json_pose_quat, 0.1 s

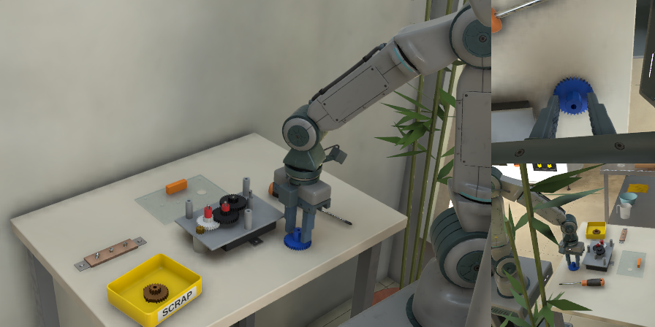R 337 140 878, -1 0 -100, -100 -4 1, 33. Camera -422 875 1617, 68 -54 -49, -61 -79 2
{"arm": {"position": [0.337, 0.140, 0.878], "rotation": [0.000, 0.720, -0.694, -0.004], "gripper": 0.033}}

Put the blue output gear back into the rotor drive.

{"arm": {"gripper": 0.000}}
